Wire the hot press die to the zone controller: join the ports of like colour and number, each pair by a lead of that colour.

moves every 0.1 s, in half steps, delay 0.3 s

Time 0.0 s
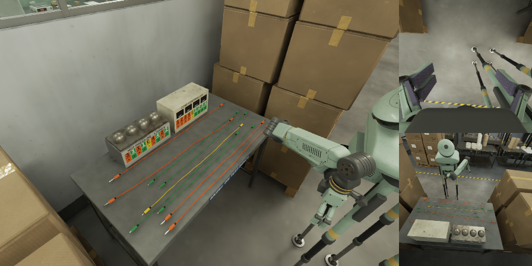C542 R613673345500600500554500584120e589648424

hold
B501501499
B503504496
B506508493
B510513489
B514517485
B517521482
B519524479
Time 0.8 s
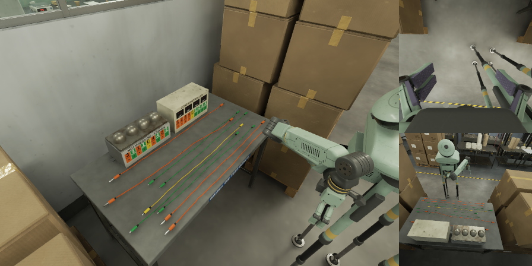C542 R611673345500600500555500584120e588648425

B521527475
B525530472
B527533470
B530536467
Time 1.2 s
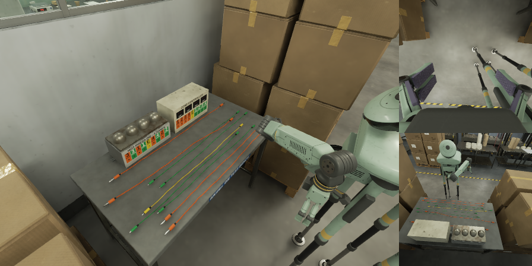C542 R600673347500600500559500581120e581648428

B532539464
B534541463
B534541463
B536543461
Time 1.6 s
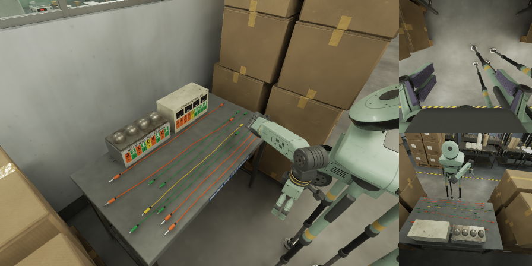C542 R581673352500600500566500575120e569648434

B536544460
B537544459
B537544459
B537544460
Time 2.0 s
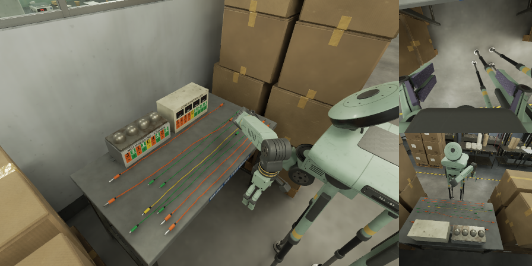C542 R557673361500600500574500568120e554648443

B535543461
B535542462
B534540463
B533539464
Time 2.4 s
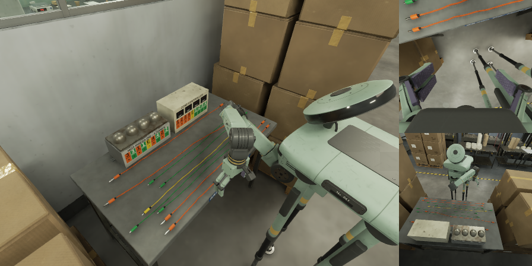C542 R533673373500600500581500558120e540648455

B530536467
B527534469
B525532471
B522528475
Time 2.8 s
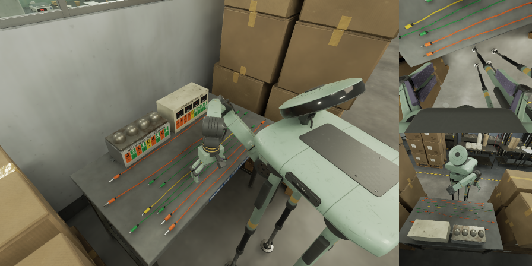C542 R512673387500600500587500549120e529648468

B520524478
B518521480
B514518484
B511514488
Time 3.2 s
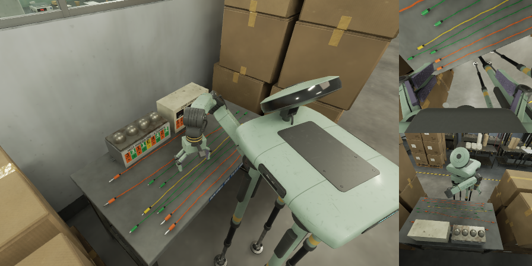C542 R497673398500600500591500541120e521648478

B507510492
B504506495
hold
hold
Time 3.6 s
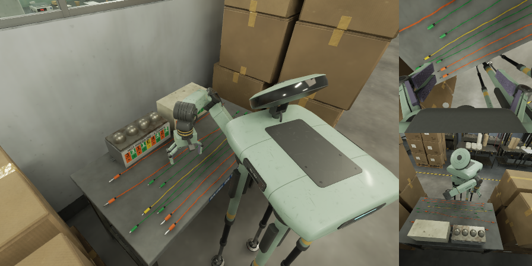C542 R489673406500600500593500537120e516648484

hold
hold
hold
hold
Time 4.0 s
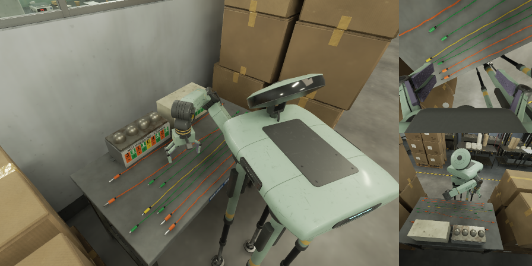C542 R488673407500600500593500536120e516648485

R504500493498500499500
R509502481491502497500e500500500
R516502464483504492500e502500501
R523500450475506486500e503502503
R532494432465508481500e503502503
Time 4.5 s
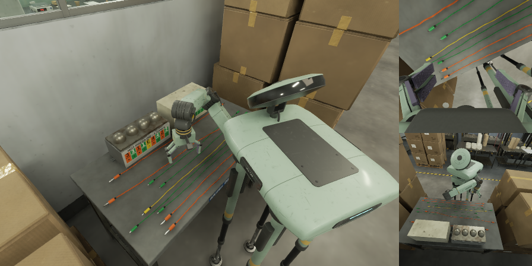C542 R488673406501600498593500536120e515648485

R540484417460512476500e502504506
R546472407454518472500e502504506
R550458400449522463500e504506507
R549440398445526456500e505508509
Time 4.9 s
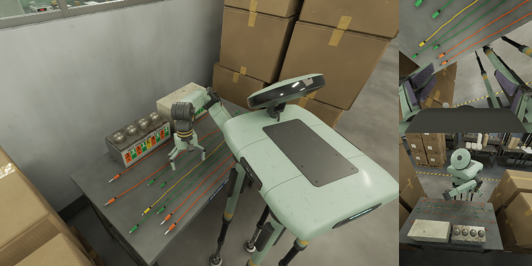C542 R494673394511597479595496531120e516648485

R545420397444530450500e505510509
R533400401441536442500e505508509
R518386411443538435500e505510509
R499376425446540430500e503510510
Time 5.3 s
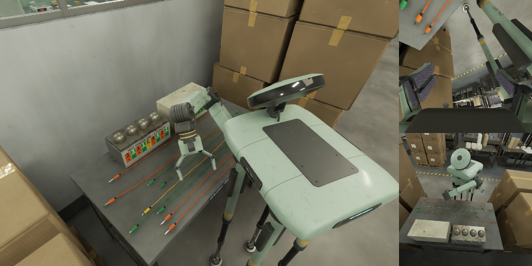C542 R504663373529578444596479519120e517649486

R478370438449542425500e503510510
R455372453452544422500e505508509
R433384470456544421500e505510509
R417400487460542420500e503512510
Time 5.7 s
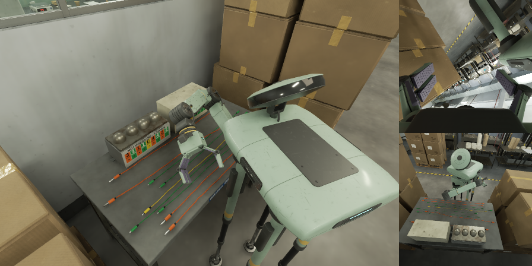C542 R507638355535534413580441509120e517649487

R408420500463540425500e503512510
R404440507469536430500e502510508
R405460516474534433500e502508506
R412478520478530440500e502508506
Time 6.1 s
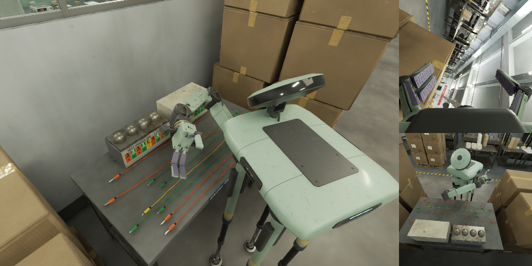C542 R493616350514493401540409512120e518650488

R423490521481526449500e502506506
R435498519485522456500
R451502517490518467500
R468502512494512479500
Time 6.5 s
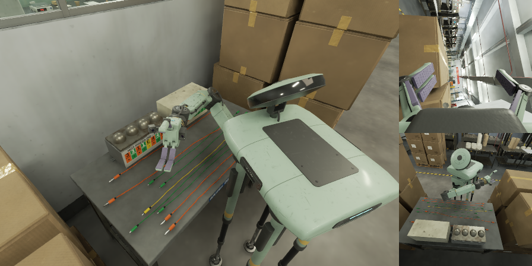C542 R474608352484476404500403524120e519651490

R485502506497506488500
hold
R500500500
hold
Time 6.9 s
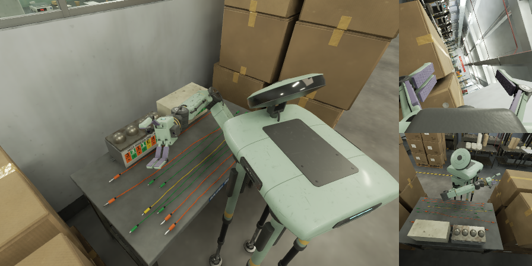C542 R465609355469475408482407531120e520651490

hold
R500500500
R492502502499502496500
R479504508496506487500
R465510515493512475500
R450518523490518465500
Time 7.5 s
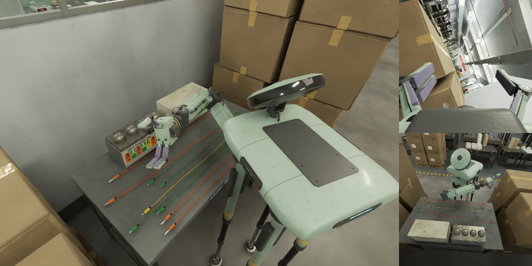C542 R465609356468475409482407532120e520651490

R438530529488522453500
R428546538486526444500e501506504
R424566547485532436500e499510504
R427590557487536427500e501506504
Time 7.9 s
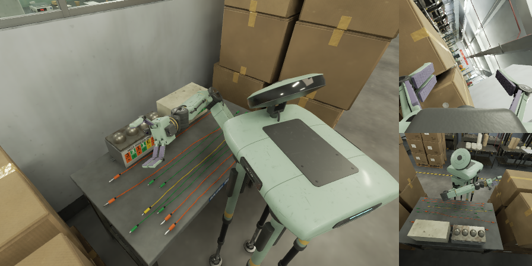C542 R458611358457477413469413538120e520652491

R437610562489540422500e506500505
R455628567492542417500e505500503
R476648576495546412500e507498504
R505656580499546411500e507498504
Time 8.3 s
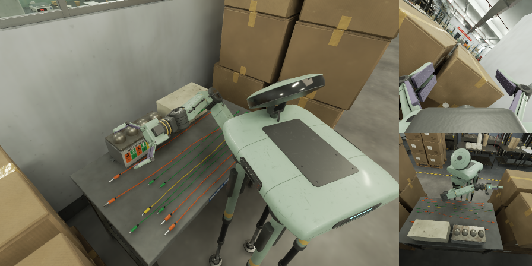C542 R442625368432496427444439556120e520653492

R532656580504544413500e507498504
R558646577509542416500e505498503
R581632576514540419500e502498501
R594614572517538424500e502496499
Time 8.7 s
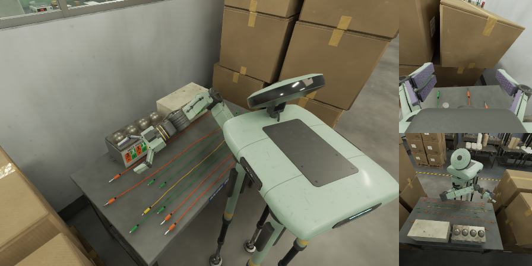C542 R437654384423540450439480577120e521654493

R601592568519532430500e500500500
R599566560520526440500
R593548554520522446500e500498500
R578532544517516458500e496502499
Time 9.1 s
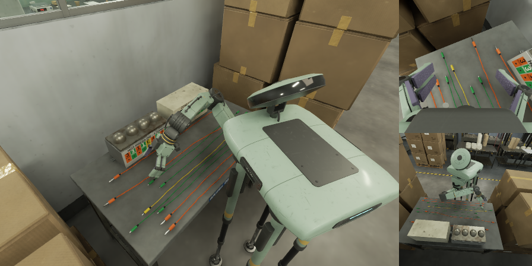C542 R452683400448582475460503592120e523655494

R560520534515510466500e496502499
R538510524510506478500e497498497
R522504510507504488500e497498497
hold
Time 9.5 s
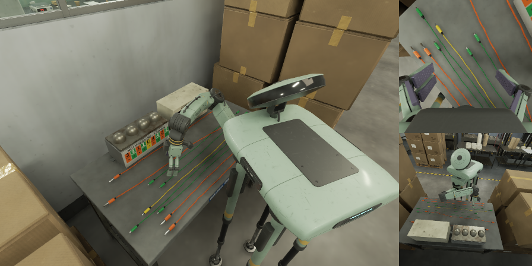C542 R472694411480598492477503597120e523655495

R500500500
hold
hold
R483504499500496500460
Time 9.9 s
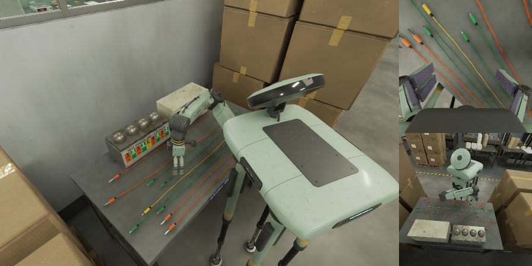C542 R477695415490599498480500598120e523655495

R462510497502492499460
R434516496504486499460
R411520495504482501460
R400524494504480501460e446512464
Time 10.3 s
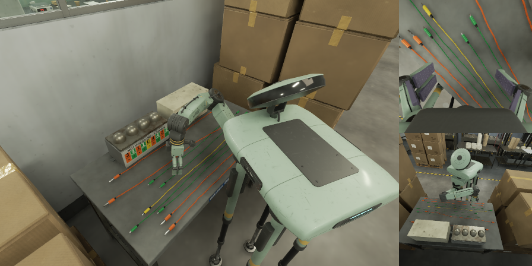C542 R475696415490600498478500598117e522655494

R400524494505478503460
R396522495507478502460
R396524495505478503465
R397524497505478503500e452516456
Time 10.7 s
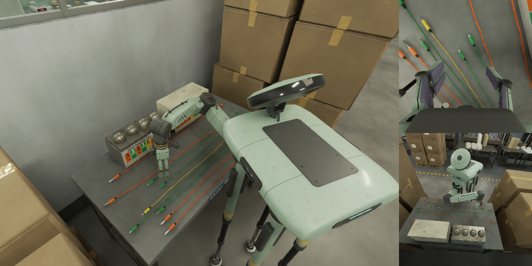C542 R456700413492600500466497594084e512658488

R396522501506478505500e455512453
R397520505506478505500e457516452
R399522511506478505500e459520454
R398522522506476505500e464518454
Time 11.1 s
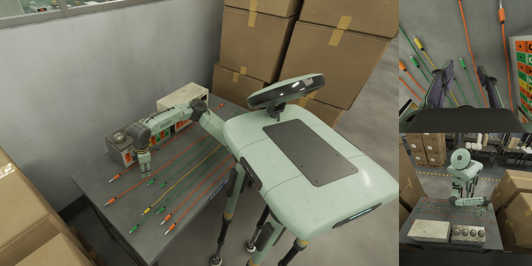C542 R435705412491600503451493587047e500662478

R403520531506476505500
R412526542506476505500
R425534551506478505500
R449538540504482505500
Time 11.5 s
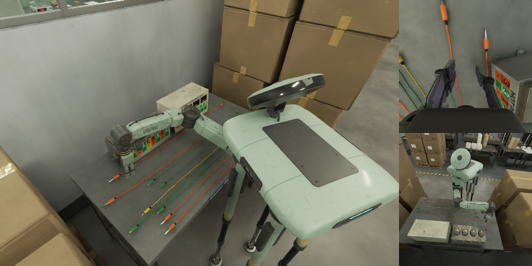C542 R414710415489599505437490577044e491666468

R475534520504488505500
R490520507
R497508503501498502500
hold
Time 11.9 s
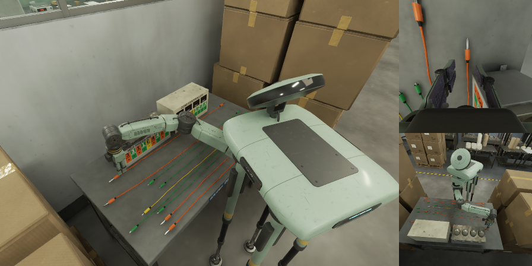C542 R400717424487599506427486567044e487671462

hold
R498510499500500500482
R494524500e500506500
R492542500e498514501
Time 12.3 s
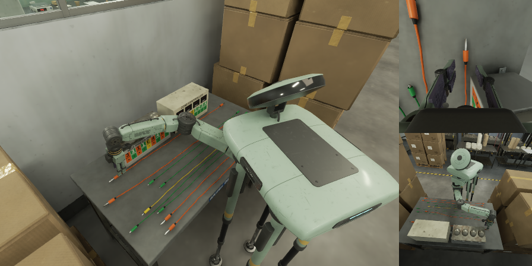C542 R400719424486599506426485566044e487673463

R490552501e499524502
R492548500e499524502
R494534502501500502474
R498516501
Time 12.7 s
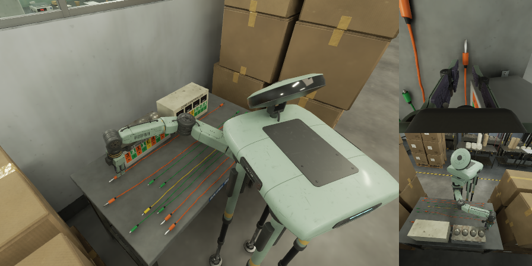C542 R398725424486599506426485566026e486674463

R501508502
hold
hold
hold
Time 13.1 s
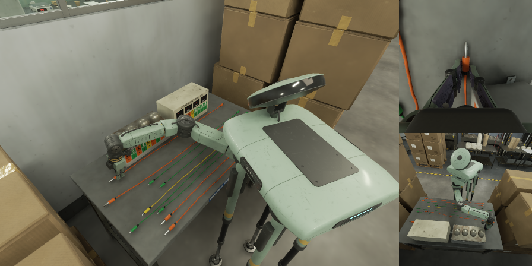C542 R397731424485599507426484566015e486678463

R502484499
R504462499499504498500
R512430499498514499500
R523416500498526499500e510454497
